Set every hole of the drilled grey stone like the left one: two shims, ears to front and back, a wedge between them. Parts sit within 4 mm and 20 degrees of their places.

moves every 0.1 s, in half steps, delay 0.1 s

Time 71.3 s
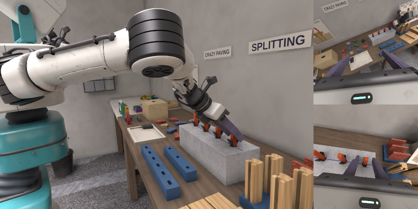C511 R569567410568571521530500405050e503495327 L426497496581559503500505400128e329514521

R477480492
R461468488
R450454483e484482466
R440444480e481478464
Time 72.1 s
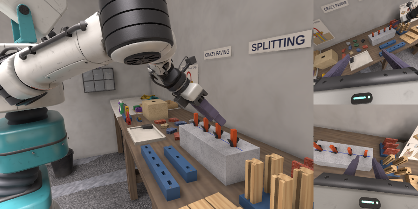C511 R550549404568570522530500405050e497490316 L426497496581559503500505400128e329514521

R488486498
R496494500
hold
hold
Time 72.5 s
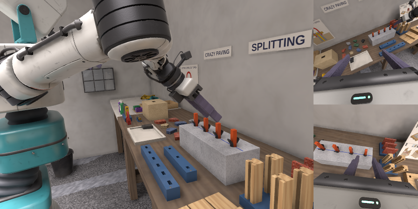C511 R547546403568570521530500405050e496489314 L426497496581559503500505400128e329514521

hold
hold
hold
hold
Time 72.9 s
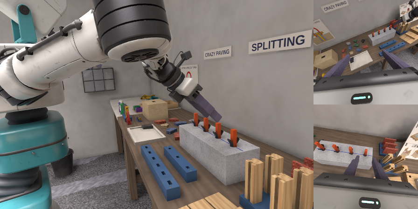C511 R547546403568571521530500405050e496489314 L426497496581559503500505400128e329514521

hold
hold
hold
hold
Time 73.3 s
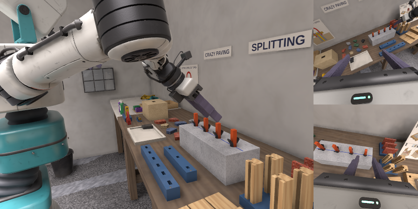C511 R547546403568571521530500405050e496489314 L426497496581559503500505400128e329514521

done
